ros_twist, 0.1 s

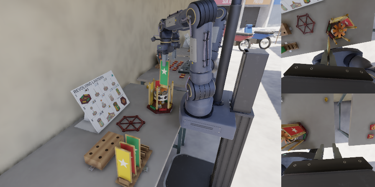R 340 -351 1148, 0 -1 -100, 0 -100 1, 28. L 299 36 1191, 0 0 -100, -29 -96 0, 4. Base. Camera 8 988 1460, 40 -81 -43, -90 -43 -2

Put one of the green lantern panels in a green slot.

right_twist: {linear: {x: 0.000, y: 0.000, z: 0.000}, angular: {x: 0.00, y: 0.00, z: 0.00}}
right_gripper: {position: 0.028}
left_twist: {linear: {x: 0.021, y: -0.226, z: 0.055}, angular: {x: -0.01, y: -0.01, z: -0.13}}
left_gripper: {position: 0.000}
cmd_vel: {linear: {x: 0.000, y: 0.000}, angular: {z: 0.00}}
